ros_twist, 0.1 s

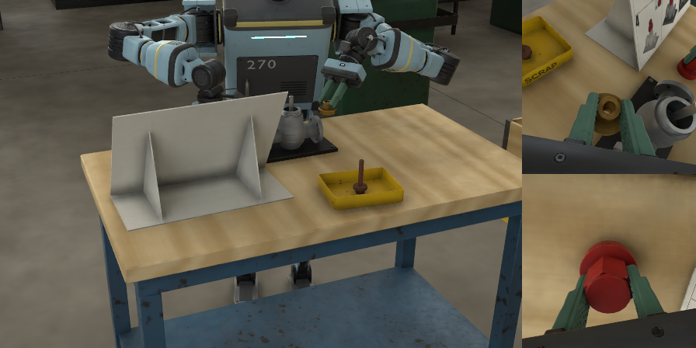R 534 -215 40, 0 0 -100, 80 60 0, 41. L 533 104 162, 55 -51 -66, -68 -73 -1, 25. Base. Camera 2358 -181 807, -90 5 -42, 6 100 -1

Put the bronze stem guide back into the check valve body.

right_twist: {linear: {x: 0.000, y: 0.000, z: 0.000}, angular: {x: 0.00, y: 0.00, z: 0.00}}
right_gripper: {position: 0.001}
left_twist: {linear: {x: -0.103, y: -0.134, z: 0.158}, angular: {x: -0.04, y: 0.04, z: -0.34}}
left_gripper: {position: 0.000}
cmd_vel: {linear: {x: 0.000, y: 0.000}, angular: {z: 0.00}}
